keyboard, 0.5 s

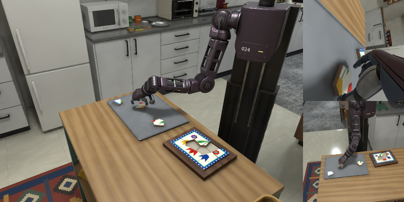R -77 645 1089, 7 88 48, -99 0 16, 44, tips 13 0 104, 13 78 105, 6 37 62, -9 33 56, -18 33 50. Base. Camera 683, -1 50 87, 100 2 0

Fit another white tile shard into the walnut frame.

> f12 x27 thumb 0 13 0 index 0 -14 0
